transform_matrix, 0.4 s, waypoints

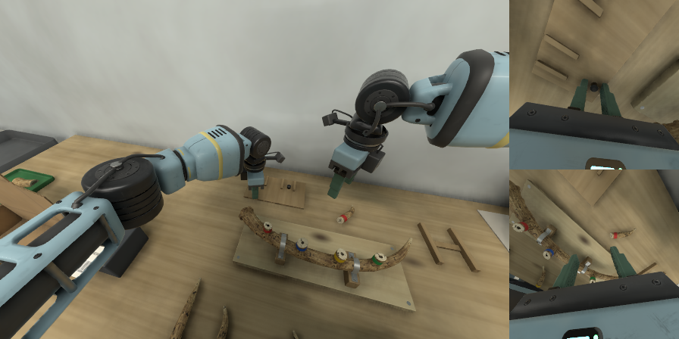R 470 -206 1050, 0 0 -100, 67 -75 0, 58. L 597 -1 880, 1 0 -100, -100 -9 -1, 24. Base. Head 0 42. Camera 174 0 1368, 74 0 -67, 0 -100 0
right matrix: 0.747 0.665 -0.003 0.470 0.665 -0.747 -0.002 -0.206 -0.004 0.000 -1.000 1.050; gripper: 0.058
left matrix: 0.091 -0.996 0.006 0.597 -0.996 -0.091 -0.005 -0.001 0.005 -0.005 -1.000 0.880; gripper: 0.024
base: 0.000 0.000 0.000
head: -0.001 0.733

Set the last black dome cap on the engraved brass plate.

right matrix: 0.663 0.749 -0.003 0.503 0.749 -0.663 -0.003 -0.190 -0.004 0.000 -1.000 1.027; gripper: 0.024
left matrix: 0.100 -0.995 0.006 0.597 -0.995 -0.100 -0.005 -0.001 0.005 -0.005 -1.000 0.880; gripper: 0.000
